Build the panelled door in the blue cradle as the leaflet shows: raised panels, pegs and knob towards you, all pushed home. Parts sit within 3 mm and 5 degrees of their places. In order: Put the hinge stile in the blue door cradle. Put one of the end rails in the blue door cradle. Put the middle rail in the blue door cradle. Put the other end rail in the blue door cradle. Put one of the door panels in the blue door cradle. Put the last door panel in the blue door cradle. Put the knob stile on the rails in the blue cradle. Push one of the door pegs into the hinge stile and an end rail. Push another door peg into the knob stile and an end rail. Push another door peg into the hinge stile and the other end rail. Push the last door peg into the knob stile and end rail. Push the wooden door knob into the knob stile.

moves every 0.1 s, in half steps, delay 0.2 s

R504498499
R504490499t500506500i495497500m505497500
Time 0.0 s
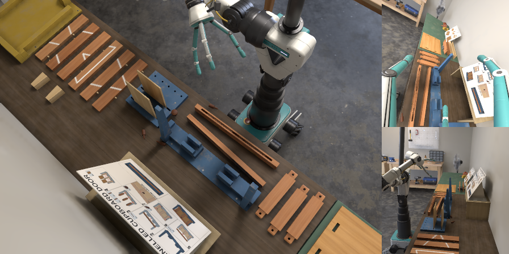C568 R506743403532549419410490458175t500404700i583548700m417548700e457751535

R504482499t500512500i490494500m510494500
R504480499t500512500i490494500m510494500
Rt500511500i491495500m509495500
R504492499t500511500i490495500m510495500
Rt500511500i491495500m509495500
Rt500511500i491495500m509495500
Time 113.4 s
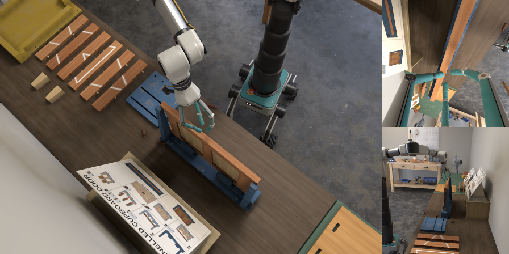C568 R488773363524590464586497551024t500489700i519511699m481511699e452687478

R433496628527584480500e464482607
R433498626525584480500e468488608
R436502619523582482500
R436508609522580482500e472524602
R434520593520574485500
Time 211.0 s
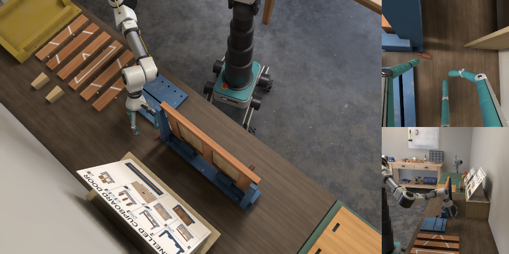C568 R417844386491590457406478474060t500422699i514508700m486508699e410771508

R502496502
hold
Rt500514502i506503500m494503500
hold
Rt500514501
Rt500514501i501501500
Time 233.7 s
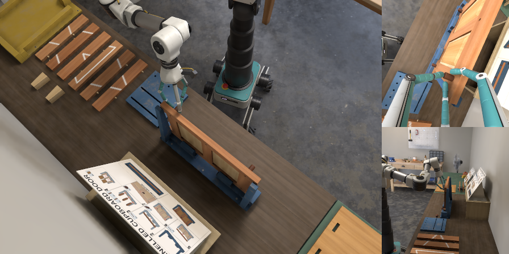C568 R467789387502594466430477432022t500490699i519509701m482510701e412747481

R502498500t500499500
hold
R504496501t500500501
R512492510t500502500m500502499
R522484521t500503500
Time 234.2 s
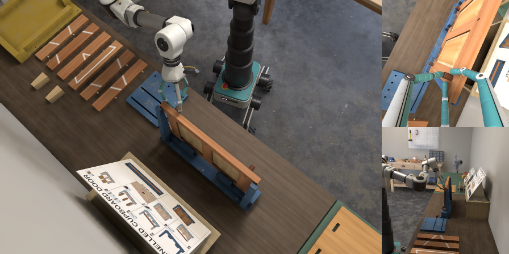C568 R467788387498592461431471434023t500488700i519509701m481510701e412748482

R534470537
R542458546t500500499i500501499e494480501
R536464537t500499500i500502499m499500500
hold
Ri500501499
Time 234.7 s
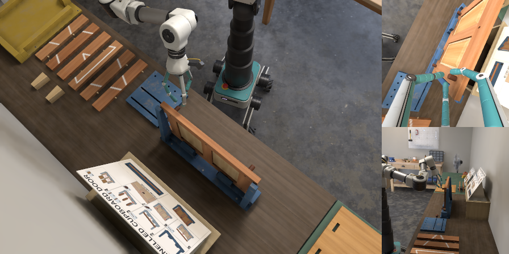C568 R472783394498592461431470434023t500490699i519510700m481511700e411745481

hold
hold
R501506506497484507500t500490500i499500500m501499499
R498516511496466515500t500484500i504503500m496502499
R493530519492444526500t500483500i507504500m493504500
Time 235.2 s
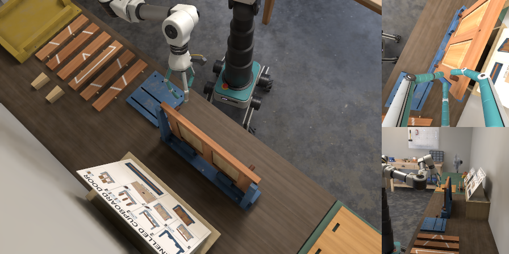C568 R473782394498592461433470432025t500487700i519511699m481511700e411745481

R492540524489428534500i507504500m493504500
R492546526488418540500
R492548526489416544500
R490548526489416546500e475504561
R490548528489416548500e474502565
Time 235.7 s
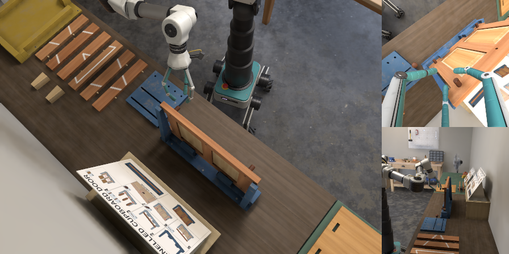C568 R471791398498588453483454413047t500470700i526515700m474515699e407747491

R490546528490416550500e475498563
R490546528488418553500
R490548526488420554500
R492548526489420556500
R492548526491422558500
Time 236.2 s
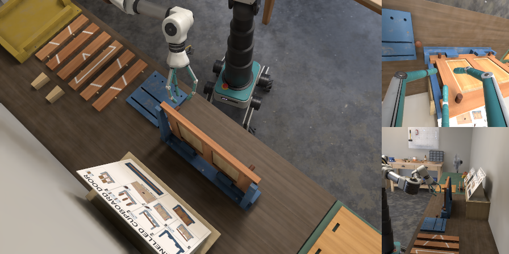C568 R468801403497583444552454428048t500470700i526515700m474515699e402748503

R490548526491424558500
R490548528489424560500
R490550528489426560500e488498554
R490548528490426562500
R490548526490426564500
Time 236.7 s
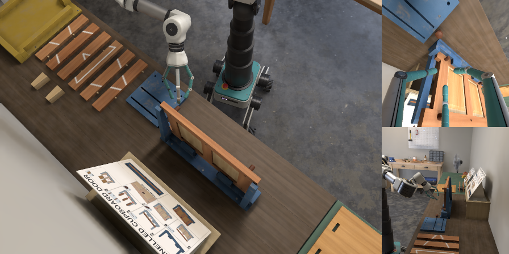C568 R465812408496577436596484475048t500470700i526515700m474515699e400749513

R490548526490428564500
R490550526490430566500
R490550526488432567500
R490548526489432569500
R490548526489434571500
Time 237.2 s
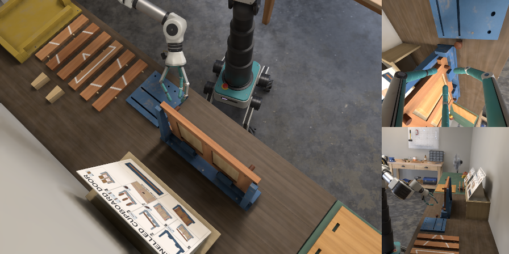C568 R462822413497570429591532527048t500470700i526515700m474515699e399750521

R490550528489436573500e498498527
R490552528490434579500e499498518
R490556528489434583500e498500514
R490558526490440577500e502508512
R493560521492452564500e504522515
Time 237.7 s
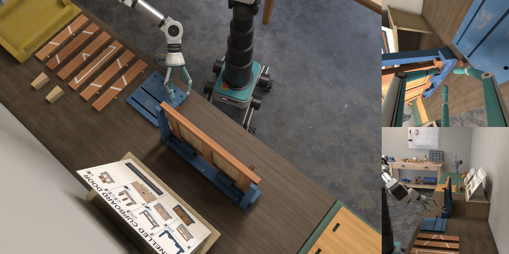C568 R459833418496562422539573556048t500470700i526515700m474515699e399751526

R496556515494468541500e506526513
R499548508497484521500
R501530504
R502514502498498502500
hold
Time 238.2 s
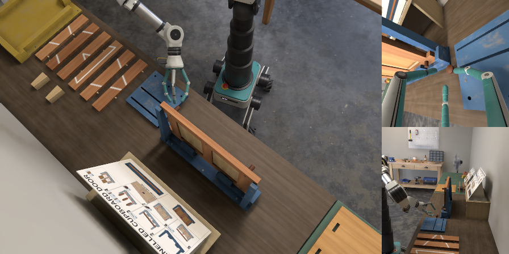C568 R458844421497558419502582558048t500470700i526515700m474515699e400756526

R502498500
hold
hold
hold
R498504488
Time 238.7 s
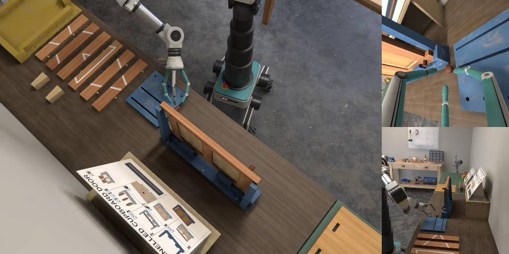C568 R458845420497557418501582557048t500470700i526515700m474515699e400756526

R494512473500502500500
R490518461
R489518457
R492516463
R495516468
R500514476
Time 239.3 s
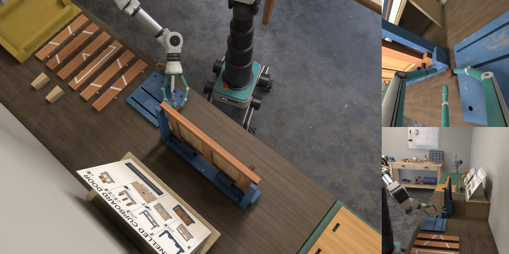C568 R456847415497557418502582557048t500470700i526515700m474515699e401758522

R501510484
R503504491
hold
R502498500
hold
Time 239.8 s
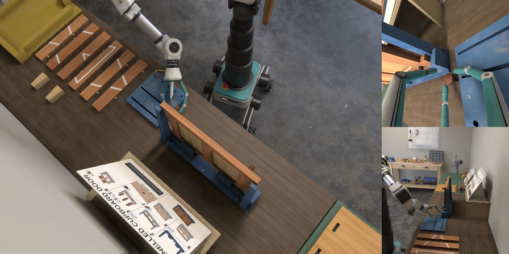C568 R455851410496557418502582557048t500470700i526515700m474515699e402760519

hold
Rt500506500i496497500m505497500
Rm509495500
Rt500506500i495497500m504498500
Rt500505500i495498500m504498500
Ri495498500m502499500
Rt500504498i495498498m506497498
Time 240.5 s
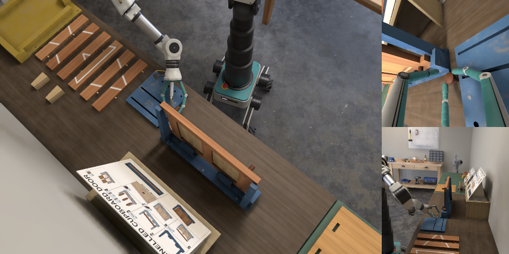C568 R455851409496557418502582557035t500477700i522512700m480512699e402760519

Rt500506497i491495496m511494496
Rt500499500i497499500m502499500
Rm502501501
Ri496501501
hold
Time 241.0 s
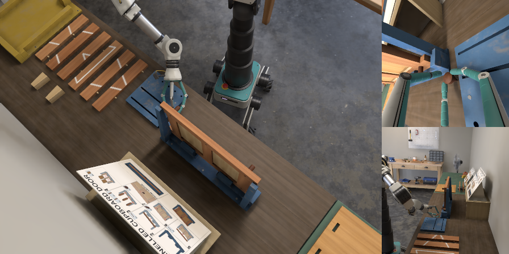C568 R455851409496557418502582557027t500483698i520509699m481509699e402760519

Ri495500499m504500499
hold
R504492501m505499499
R504482501i495499499
R502462500m506499498
R504442499501502496500i494499498
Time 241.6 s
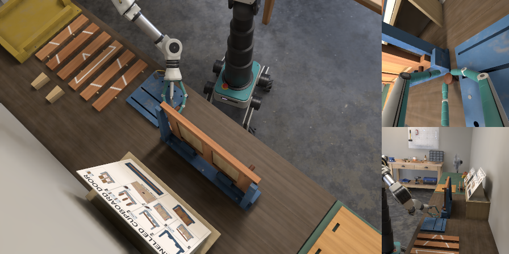C568 R455850409497557418502582557031t500479699i519511700m480511700e402760519

R509426493501508482500m507499498
R518418487501518465500e488466516
R531416479501528445500i493499498e492474511
R538416474503538429500m508498498e493482509
R544420469503542418500i493498498e497490505
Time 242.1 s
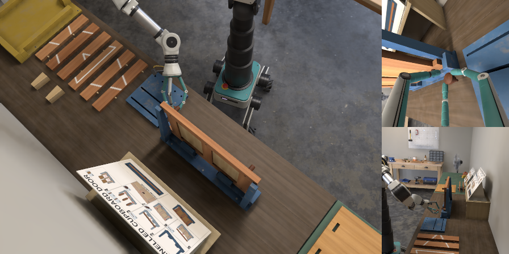C568 R457837408499558419516580557030t500479699i519511700m480511700e400754521

R546424468505546414500
R547428466507546416500i492498498m509498498
R547432466509546416500
R548436468511548417500
R548440468513550417500i491499498m509498498
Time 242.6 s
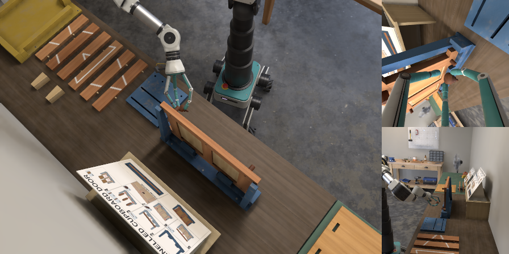C568 R468820400509559420579545542030t500479699i519510700m481511700e400753520

R550442468515550419500
R549446466515552419500m510498498
R549448466518554420500i490499498e514518461
R549450466518556422500e517520455
R553450465519560426500m510498498
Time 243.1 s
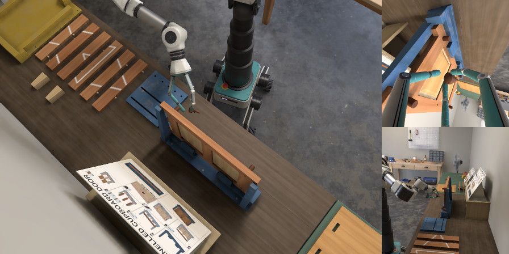C568 R478808393516560422598485508030t500479699i519510700m481510700e402757512

R554452467521562428500i489499498
R556454467521564430500
R554456467520566432500i489499497m511498497
R555460465518568436500i488499497
R555462465519572440500e565540411
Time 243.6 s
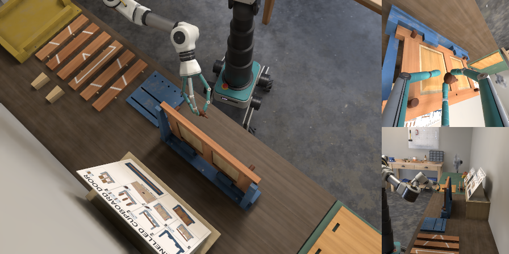C568 R488799386514564424569439461030t500479699i519510700m481510700e410764497

R555464465520574444500e576536403
R555466465518576447500m512498497e588534401
R557470467515578451500i488499497e600536401
R557474467511578456500i487499496
R557478465510580460500
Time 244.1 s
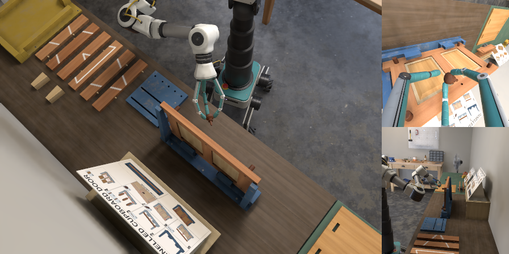C568 R498793379503570429516429431030t500479699i519510700m481510700e423771480

R557484465508582462500m513498496
R557490465505582467500
R551494464502578471500e626512438
R533498462499562480500i486499496
R510498460498542486500m513498496
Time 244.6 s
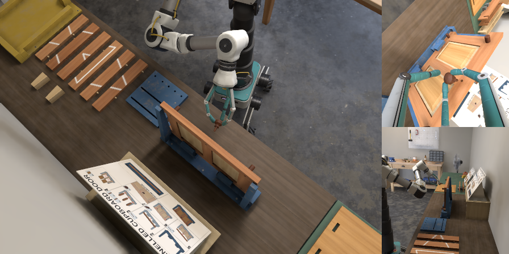C568 R509790370482577439450439439029t500479699i519510699m481510700e456778458

R490500463499522492500
R481500471497510496500m514498496
R485500482
Ri486498497
Ri485498497m515498496
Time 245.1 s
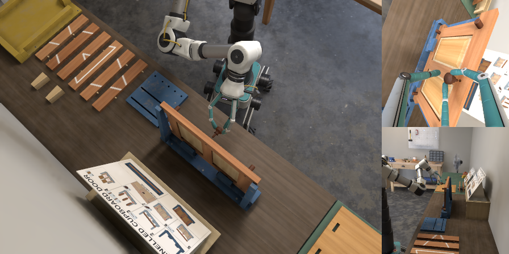C568 R508790363475578442435443451029t500479699i519510699m481510700e463778454

hold
hold
hold
R502496502506494499500i485498496
R500494502510490498500i484498496m516498496
R500492500510490498500
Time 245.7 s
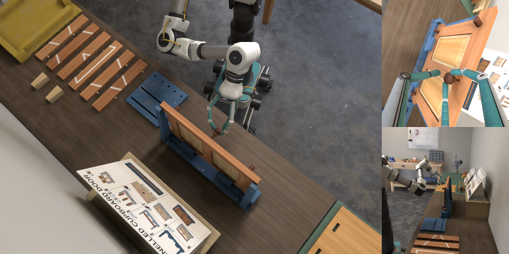C568 R507791363476578442435442450029t500479699i519510700m481510700e462777454

R500494498i484498495
R497494496
R497498494
R495500495
R495502495m517497495
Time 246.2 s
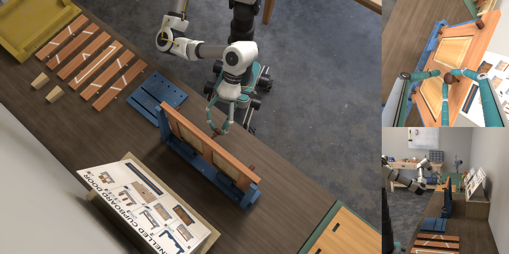C568 R507790363479581445437446444029t500479699i518510700m481510700e462776454

R497500494i484498495
R497498494m518497495
hold
Ri483499495
hold
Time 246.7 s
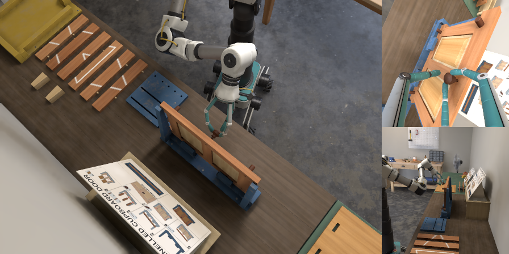C568 R505790361479581445437446444029t500479699i518510699m481510700e461776454

hold
R500498498m519497495
R495498493i483498495
R492498489
R490498487
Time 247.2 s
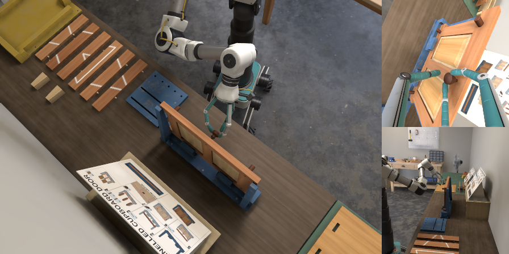C568 R505790361479581445437446445029t500479699i518511699m481510700e461776454

R492498489m519497495
R494498491m520497495
R497498494i482497495
hold
hold
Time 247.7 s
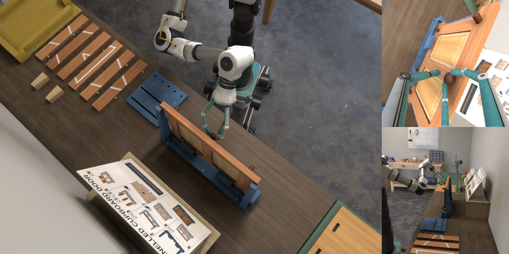C568 R503790358479581445437446444029t500479699i518511699m481510700e460775454

hold
Rt500503501i504503500m496503500
Ri504502500m496502500
R502498500t500504500i503503499m497503499
Rt500505500i504503500m496503500
Rt500504499
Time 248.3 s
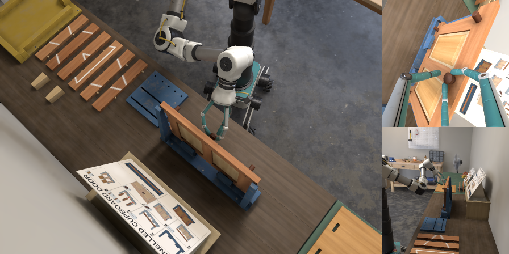C568 R502790358479581445437446445031t500482700i521512699m479511700e460775454

hold
Rm499501500
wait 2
R505492503495500505500e492494499
R505486507491500507500
R505484505493500507500
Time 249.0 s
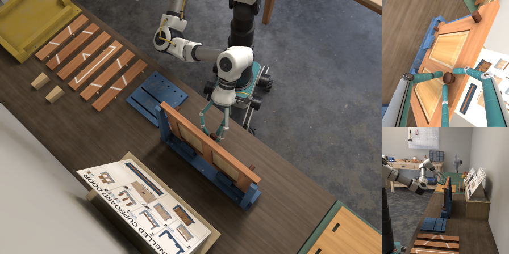C568 R502790358479581445437446445034t500487699i525514699m475514700e460775454

R502484502
R500488498
R497492496
R497496496
hold
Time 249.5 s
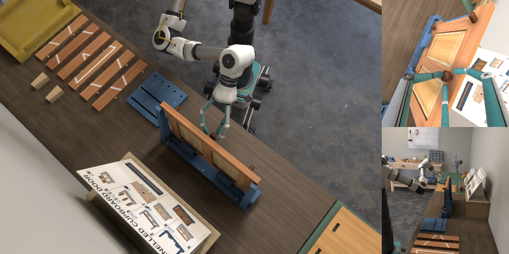C568 R502788358476578442439441447034t500487699i525514699m475514700e459774453

R502498498
Rt500501501
Rt500502501
Rt500503501
Rt500503500
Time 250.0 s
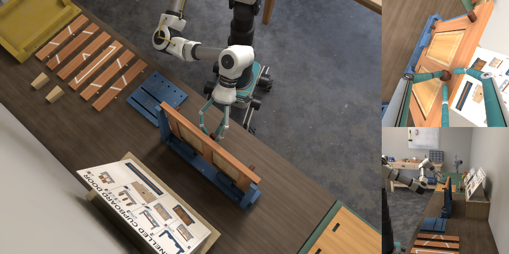C568 R501787357476578442439441447035t500486700i525514699m475514700e459773453

Rt500504498
R505498503t500486498i497498500m503499500
R510498511t500477498i502501500m498501500
R518492523t500473499i508504500m493504500
R524480537t500484500i512507500m488507500
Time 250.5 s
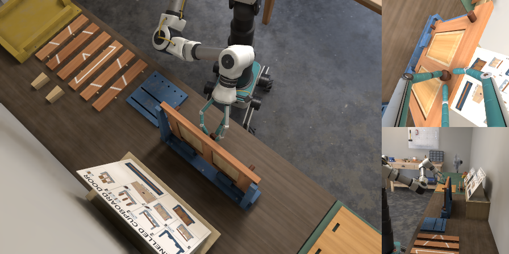C568 R501787357476578442439442447038t500479699i523514699m476514700e459773453

R524458549t500494501
R517434558e496480488
R512414563e458426478
R506406566e423372474
R504410562e416354479
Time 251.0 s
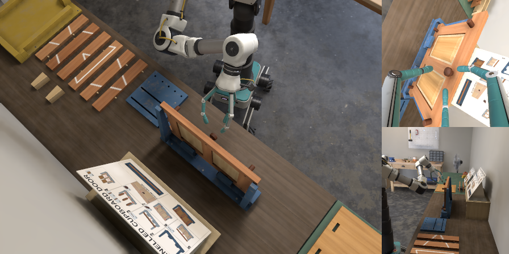C568 R505780366477578441439441447069t500458699i535520699m464520699e460773453

R501428555e431370489
R502448540e457408495
R504472524e476450500
hold
hold
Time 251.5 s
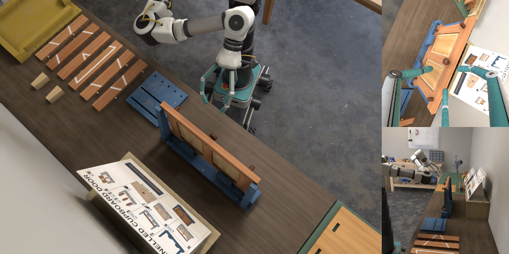C568 R505764378476577441439441447070t500458700i535520699m464521699e446746448

hold
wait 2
R504498499
R506498499
hold
hold
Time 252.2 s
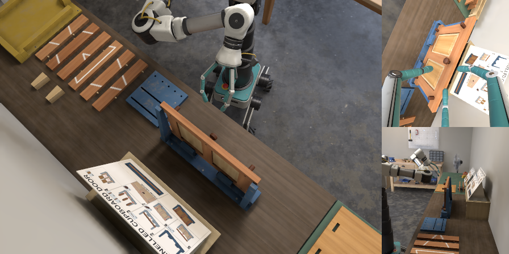C568 R506763378476578442439441447070t500458700i535520699m464521699e446745448

hold
hold
hold
hold
hold
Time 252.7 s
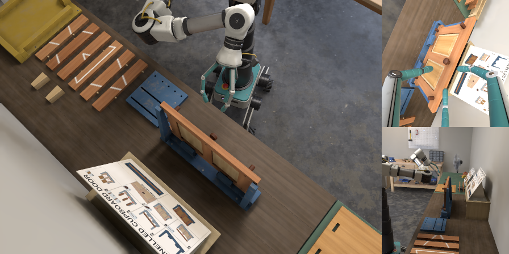C568 R506763378476578442439441447070t500458700i535520699m464521699e446745448

hold
hold
hold
hold
hold
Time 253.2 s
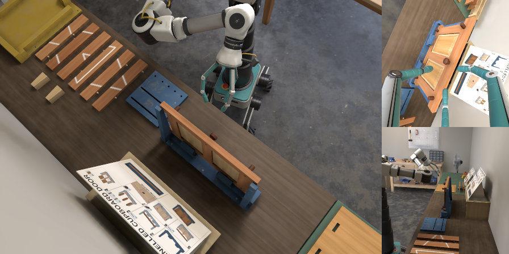C568 R506763378476578442439441447070t500458700i535520699m464521699e446745448

done
